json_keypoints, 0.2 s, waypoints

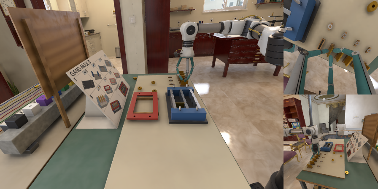R 251 -576 59, 0 0 -100, -21 -98 0, 20, tips 0 -16 199, 15 8 199, -14 8 200. Base. Camera 605 230 417, -8 -88 -47, -99 12 -6
{"arm": {"points": [251.9, -575.6, 178.5, 255.6, -556.3, 58.4, 247.2, -595.6, 58.6], "thumb": [0.0, -16.0, 199.4], "index": [14.7, 8.5, 199.3], "middle": [-14.2, 8.2, 199.8]}, "base": [0.0, 0.0, 0.000]}

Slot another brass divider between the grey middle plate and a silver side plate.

{"arm": {"points": [253.1, -574.9, 164.5, 256.7, -555.9, 44.4, 248.4, -594.9, 44.6], "thumb": [0.0, -16.0, 199.5], "index": [14.9, 8.9, 200.0], "middle": [-14.7, 7.8, 199.9]}}
